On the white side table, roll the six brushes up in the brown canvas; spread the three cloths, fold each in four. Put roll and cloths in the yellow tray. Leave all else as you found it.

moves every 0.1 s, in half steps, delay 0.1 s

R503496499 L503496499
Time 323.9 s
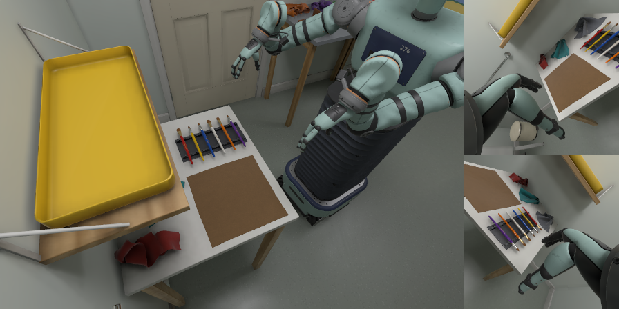C554 R518628439500600500414500448081t513490603i518589604m503590605e553634504 L559616347500600500585500552081t513510603i518411604m503410605e611632382

B503501499
B511504497
B522508494
L497504492 B532512492
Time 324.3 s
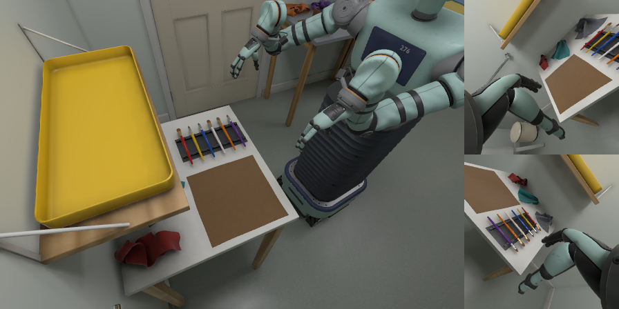C554 R517627439500600500414500449081t513490603i518589604m503590605e552634502 L557615346500600500586500551081t513510603i518411604m503410605e609632380

B541515490
B549518487
B554520485
B557521485
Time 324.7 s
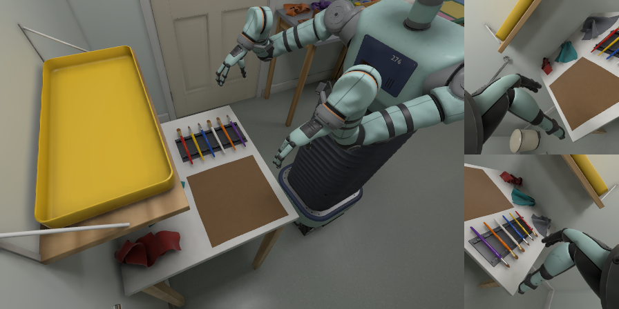C554 R503628426500600500412500452081t513490603i518589604m503590605e542634491 L540616333500600500588500548081t513510603i518411604m503410605e595632367

B560521485
B560521484
B557520485
B552519486
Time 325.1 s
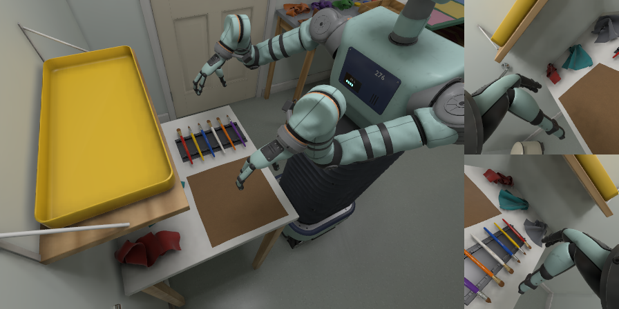C554 R484628413500600500410500456081t513490603i518589604m503590605e527634475 L517616317501600500590500544081t513510603i518411604m503410605e574632349

B545517488
B537514490
B528510493
B518506495
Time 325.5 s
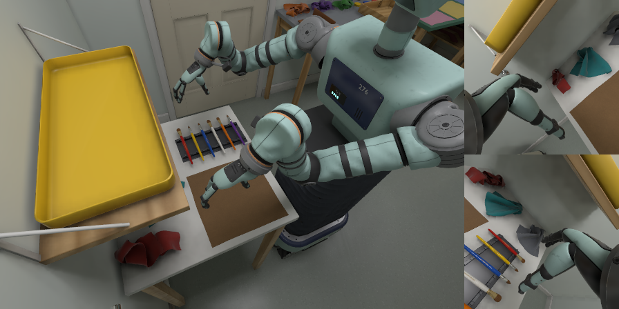C554 R471628403500600500409500459081t513490603i518589604m503590605e514634464 L500616307500600500591500541081t513510603i518411604m503410605e557632336

B508503498
hold
hold
hold
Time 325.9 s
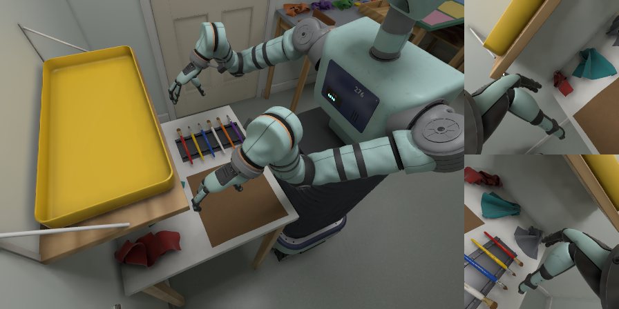C554 R469628402500600500408500460081t513490603i518589604m503590605e511634461 L497615305500600500591500540081t513510603i518411604m503410605e553632333

hold
hold
hold
hold
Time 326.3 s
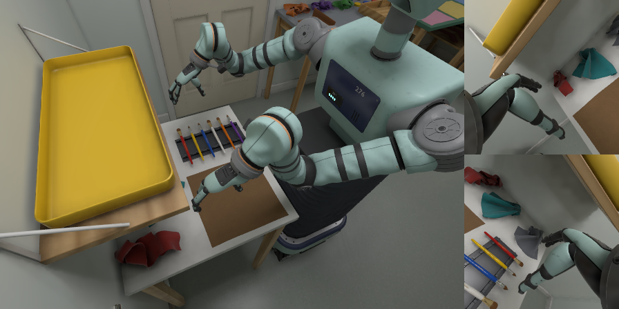C554 R468628402500600500409500460081t513490603i518589604m503590605e511634461 L497616305501600500591499540081t513510603i518411604m503410605e553632332

hold
R503498499 L503498499
Re506504492 Le506502487
Re514502489 L504500497e513498482
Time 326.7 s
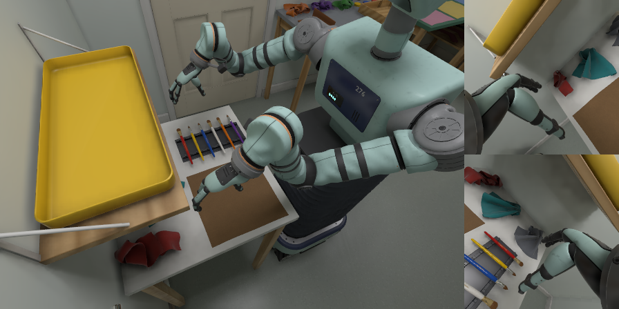C554 R468628402500600500408500460081t513490603i518589604m503590605e511634461 L497616305500600500591500540081t513510603i518411604m503410605e553632332

Re521500488 Le521496479
R505498498e527500487 L504500500e526494475
Re530498486 Le530490470
Re533492487 Le531486469
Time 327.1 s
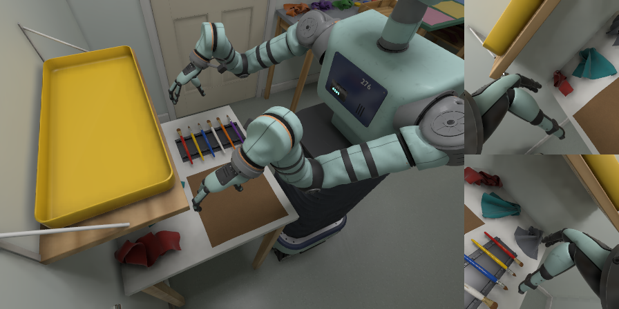C554 R468628402500600500408500460081t513490603i518589604m503590605e515634459 L497616305500600500591500541081t513510603i518411604m503410605e557631329

R503500499e534488490 Le535482470
Re535484493 Le535480470
Re533480496 Le534478472
Re530476499 L504498497e533476474
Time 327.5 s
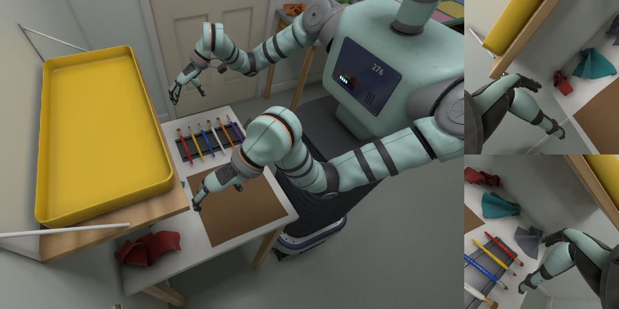C554 R468628402500600500409500460081t513490603i518589604m503590605e523631457 L497616305501600500591500541081t513510603i518411604m503410605e564628324

R503496499e526476502 Le529476479
Re521476502 L503498499e527478482
Re520480501 Le521480486
R503496499e515482501 L503496499e516482490
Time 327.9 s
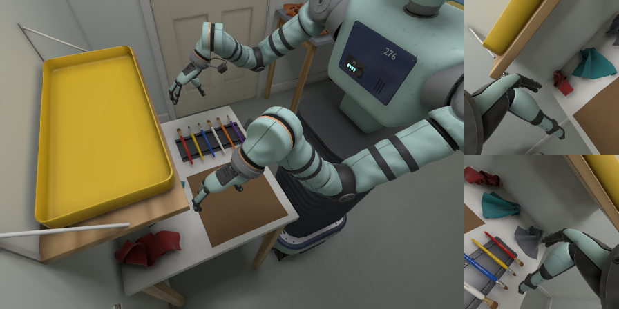C554 R468628402500600500409500460081t513490603i518589604m503590605e529625458 L497616305500600500591500540081t513510603i518411604m503410605e571623319

Re508486502 Le511486492
R503494499 L503494499
hold
hold
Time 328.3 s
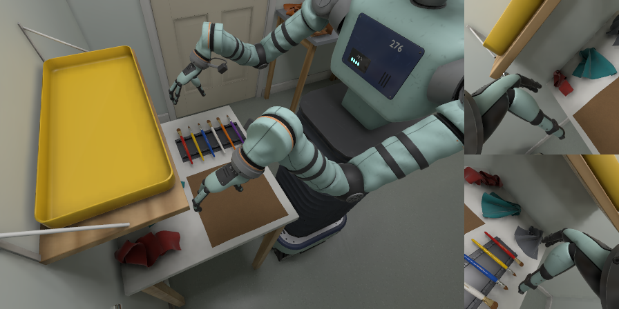C554 R469628402500600500408500460081t513490603i518589604m503590605e531623458 L497616305500600500591500541081t513510603i518411604m503410605e574620318

R502494501
hold
hold
R513502500t500504501i500497501m500496500
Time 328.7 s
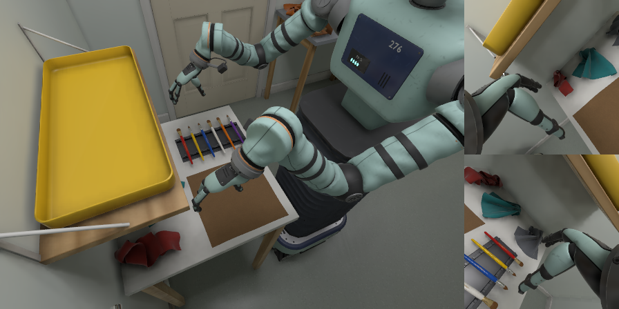C554 R468628402500600500408500460081t513490603i518589604m503590605e531623458 L497616305500600500591500540081t513510603i518411604m503410605e573620318

R524510501t500509501i500491501m500491500
R533516501t500511501i500489501m500488500
R538520501t500513500i500488500m500488500
R540524500t500511500i500490500m500488500
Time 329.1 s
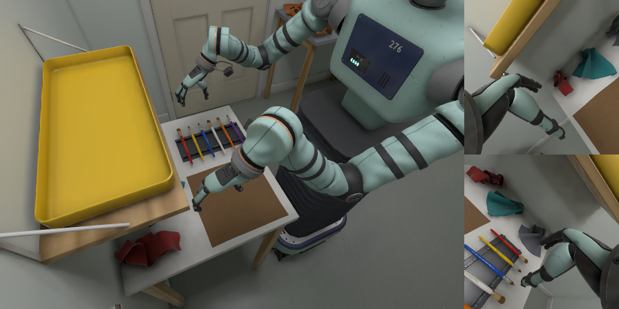C554 R474632402500600500408500460068t513499605i518579606m503580605e535625460 L497616305500600500591500540081t513510603i518411604m503410605e573620318

R545528500t500511500i500489500m500488500
R547530501t500513500i500489500m500488500
R548532502t500512500i500489500m500489500
R548532502t500505500i500498500m500499500
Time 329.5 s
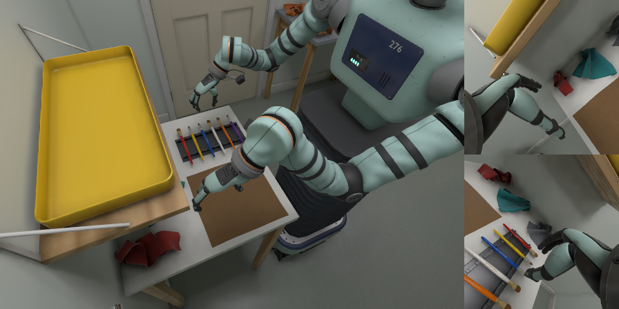C554 R483639402500600500408500460040t513513605i518566606m503565605e543629463 L497616305500600500591500540081t513510603i518411604m503410605e573620318

R547532501t501516497i500490498m500494499
R542534501t500502500i500497500m500497500
R540532500t501508498i500492499m500495499
R534530499t499495501i500502501m500499500
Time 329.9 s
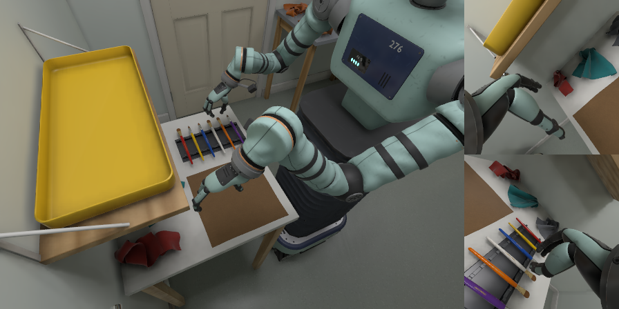C554 R493647403500600500408500460023t513523604i518558605m504560605e553632466 L497616305500600500591500540081t513510603i518411604m503410605e573620318

R529528501i500502500
R521528502
R513524500
R507522499t500499500m500501500
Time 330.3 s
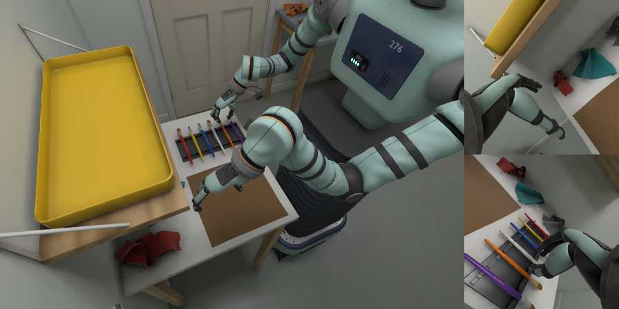C554 R498654403500600500408500460027t512520604i518559605m504559605e560634469 L497616305500600500591500540081t513510603i518411604m503410605e573620318

R504520502
R502518501
R501518498
R503520499
